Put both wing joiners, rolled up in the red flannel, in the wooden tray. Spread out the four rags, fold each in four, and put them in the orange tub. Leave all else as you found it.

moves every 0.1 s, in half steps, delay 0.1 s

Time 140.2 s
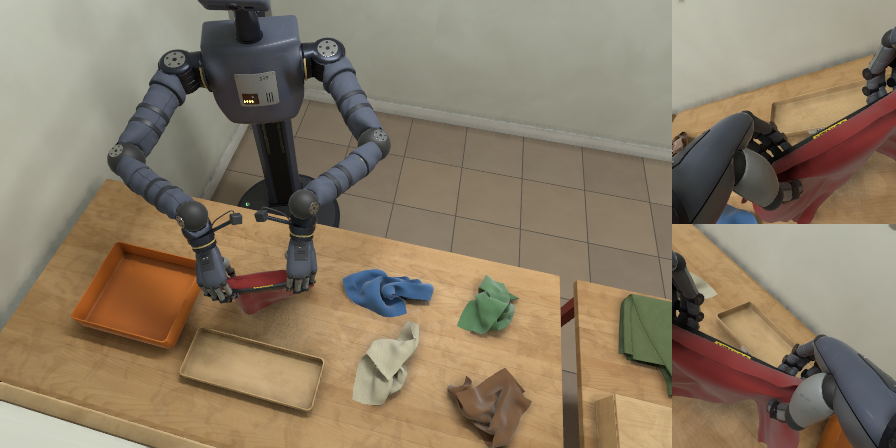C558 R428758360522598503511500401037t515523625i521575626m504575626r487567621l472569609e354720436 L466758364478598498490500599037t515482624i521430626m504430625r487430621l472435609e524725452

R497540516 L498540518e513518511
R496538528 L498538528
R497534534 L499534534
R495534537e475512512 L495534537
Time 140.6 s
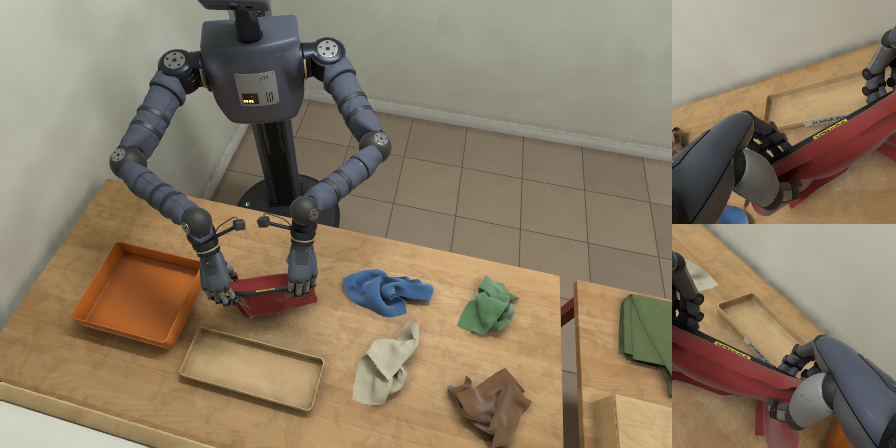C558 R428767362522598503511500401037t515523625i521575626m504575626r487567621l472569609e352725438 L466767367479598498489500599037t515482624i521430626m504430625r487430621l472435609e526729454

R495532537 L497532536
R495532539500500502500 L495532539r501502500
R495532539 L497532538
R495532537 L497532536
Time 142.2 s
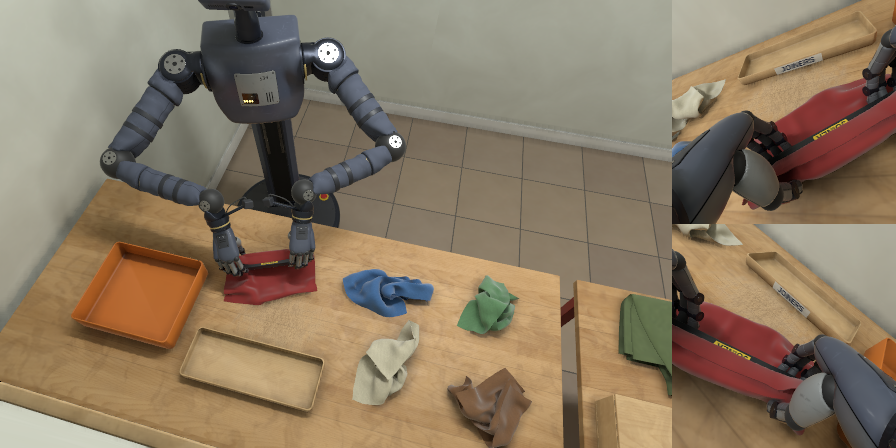C558 R424792396521598502511500401037t515523625i521575626m504575626r487567621l472569609e336738450 L462792401479598497490501599037t515482624i521430626m504430626r488430622l472435609e539745470

R496516547 L494516547
R496514547 L496512547
R496512549e485504513 L496510549e511506515
R496510545 L494510545
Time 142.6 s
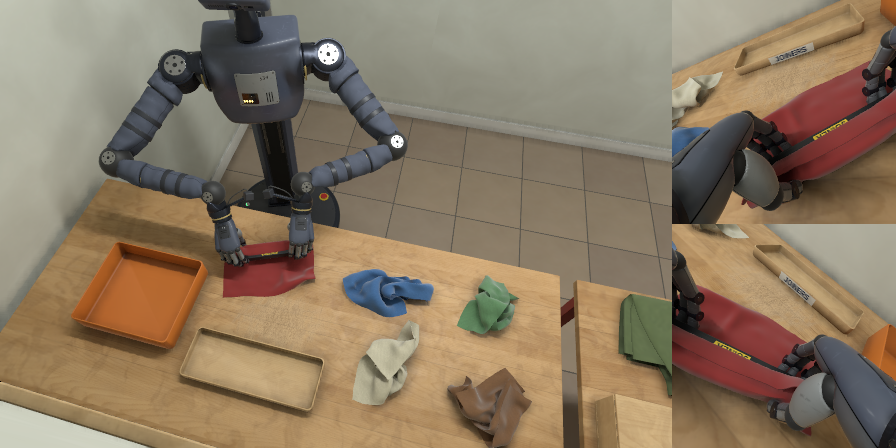C558 R423796406521598502511500401037t515523625i521575626m504575626r487567621l472569609e333741454 L461796411479598497489501599037t515482624i521430626m504430626r488430621l472435609e541748474

R495508537 L495510537
R496512524 L496512524
R499514514 L499512512
L500510504
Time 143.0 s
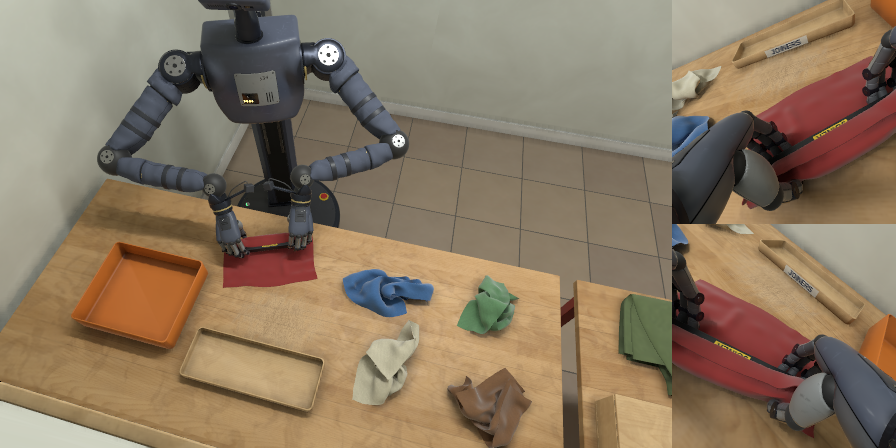C558 R422798414521598502511500401037t515523625i521575626m504575626r487567621l472569609e330742457 L460798418479598497490501599037t515482624i521430626m504430626r488430621l472435609e543750477

hold
hold
hold
hold
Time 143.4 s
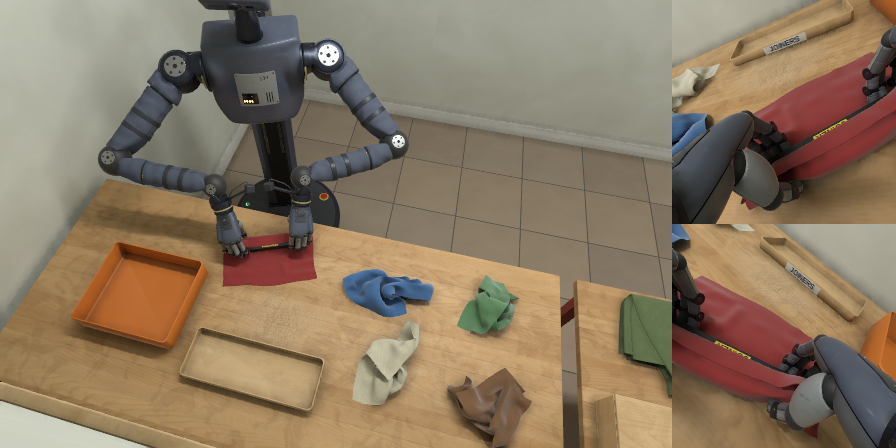C558 R422799415521598502511500401037t515523625i521575626m504575626r487567621l472569609e330743457 L460799419479598497490500599037t515482624i521430626m504430626r488430621l472435609e543751477

hold
L500496500
hold
hold
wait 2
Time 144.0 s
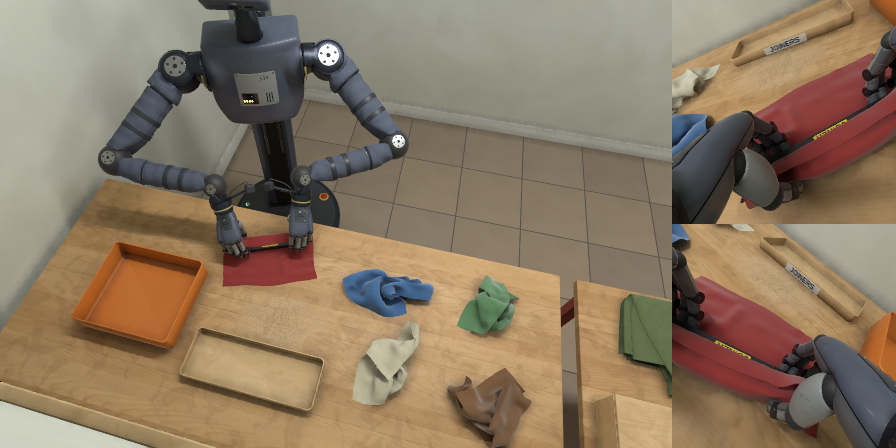C558 R422799415521598502511500401037t515523625i521575626m504575626r487567621l472569609e330742457 L460799419479598497490500599037t515482624i521430626m504430626r488430621l472435609e543750477

R500502500 L500502500
R500504500 L500504500
hold
hold
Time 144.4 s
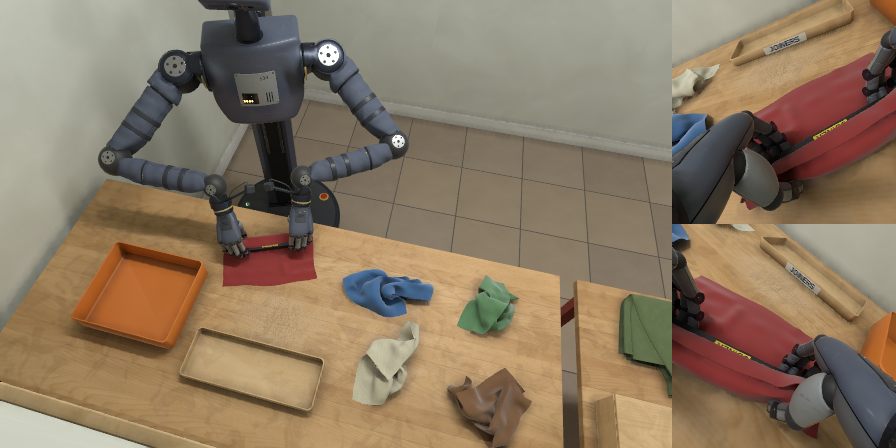C558 R422800415521598502511500401037t515523625i521575626m504575626r487567621l472569609e330743457 L460799419479598497490500599037t515482624i521430626m504430626r488430621l472435609e542751477

hold
Rt502521495m500492498
Rt501512497i500492499m500495498r500504500l500504500
Rt500499499i500500499m500500499r500507500l500509500 L500500500
Rt500492500i500503500m500503499r500510500l500510500
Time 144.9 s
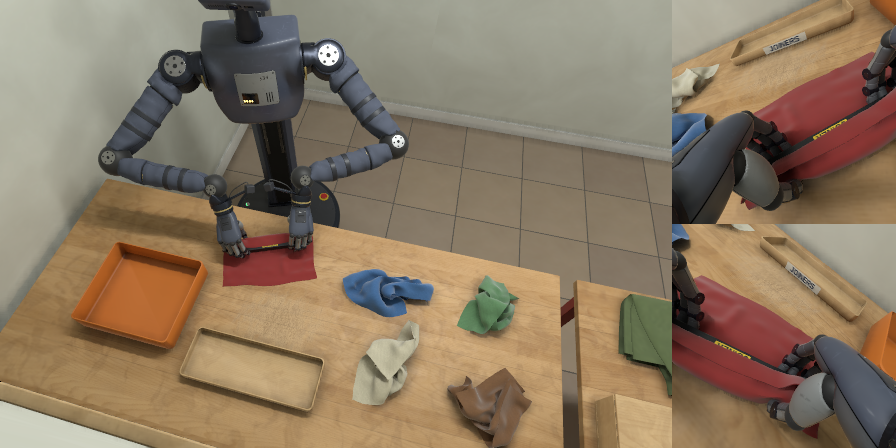C558 R422800415521598502511500401037t515523625i521575626m504576626r487568621l472570609e330743457 L460799419479598497490500599037t515482624i521430626m504430626r488430621l472435609e542751477

Rt500492500i500504500r500509500l500507500
Rt500493500
Rt500497500i500501500
hold
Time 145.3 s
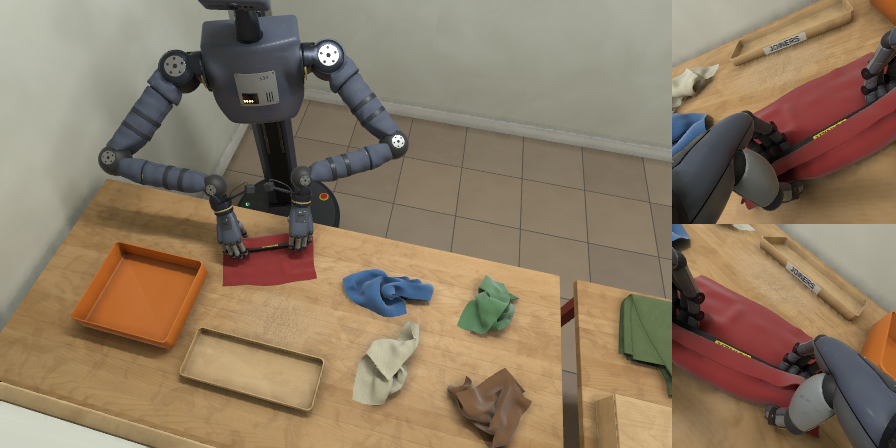C558 R422800415521598502511500401048t515516624i521579626m504578625r487579621l472580609e330743457 L460800419479598497490500599037t515482624i521430626m504430626r488430621l472435609e542751477

hold
Rt500501500
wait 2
R500490500
R500478502
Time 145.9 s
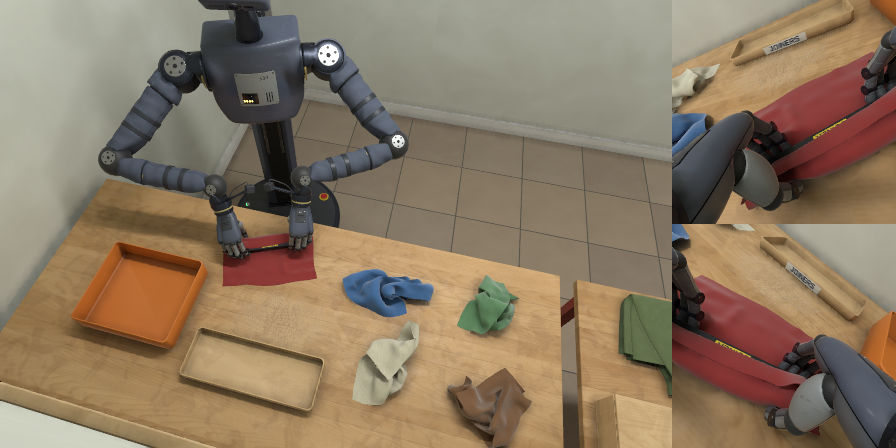C558 R422800415521598502511500401049t515515624i521579626m504579625r487579621l472580609e330743457 L460800419479598497490500599037t515482624i521430626m504430626r488430621l472435609e542751477

R500468500
R502464500498498500500
R506472501496494500500
R510482503494490501500
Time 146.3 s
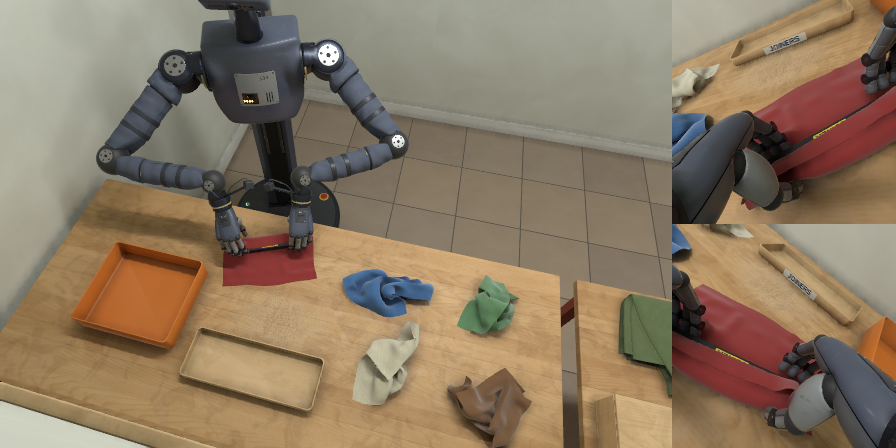C558 R422794415521598502512499401048t515515624i521579626m504579625r487579621l472580609e330741456 L460800419479598497490500599037t515482624i521430626m504430626r488430621l472435609e542751477

R514490503492488501500
R514496503490486503500
R514498503490486503500
R514498503492488501500
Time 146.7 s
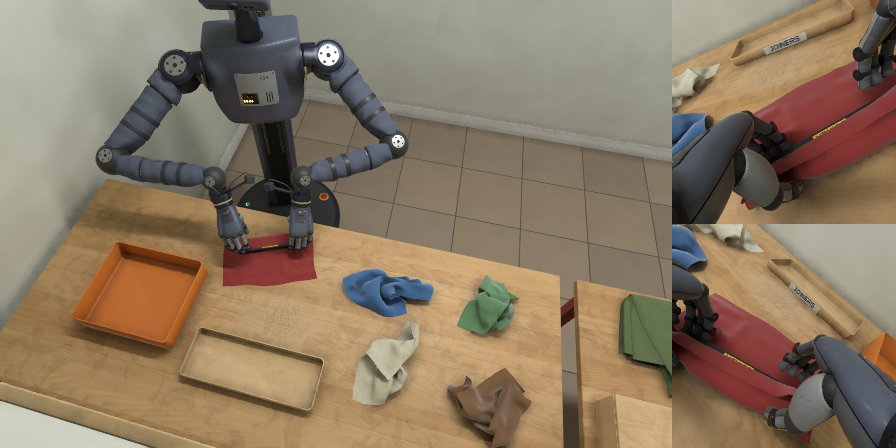C558 R425791415520598498520494402048t515515624i521579626m504579625r487579621l472580609e330740456 L460800419479598497490500599037t515482624i521430626m504430626r488430621l472435609e542751477

R512498503492488501500e504494496
R512500503492486503500
R514498503492486503500
R514498503492488501500
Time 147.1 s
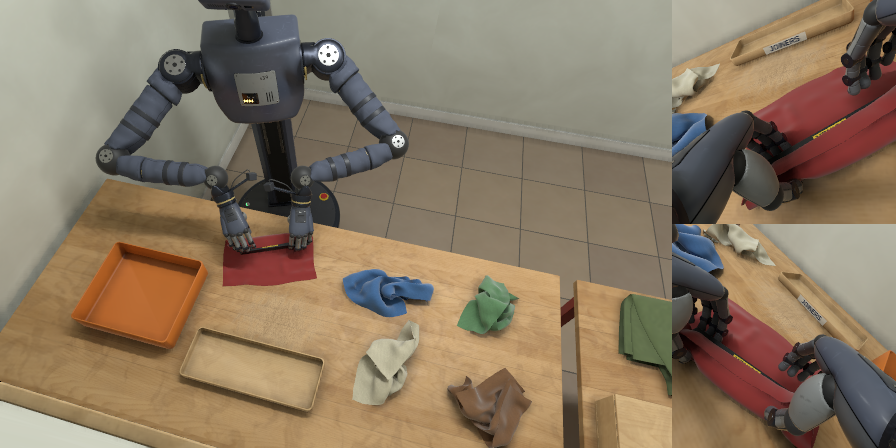C558 R428791416519598494530488405048t515515624i521579626m504579625r487579621l472580609e331739455 L460800419479598497489500599037t515482624i521430626m504430626r488430621l472435609e542751477

R512498503490488501500
R512498503490488501500
R514498503492486501500
R514498503492486503500
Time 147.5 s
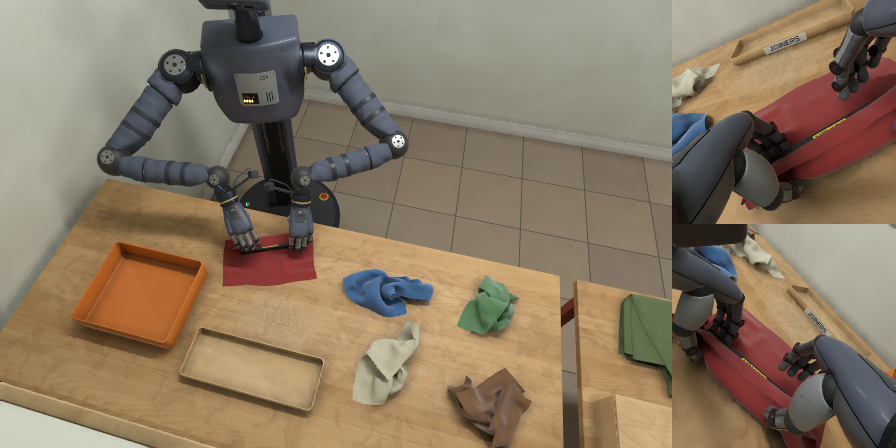C558 R431790416519598489539482410048t515515624i521579626m504579625r487579621l472580609e332740454 L460800419479598497489500599037t515482624i521430626m504430626r488430621l472435609e542751477

R512498501492488503500
R512498503492488501500
R512498503492486501500
R514498503492486503500
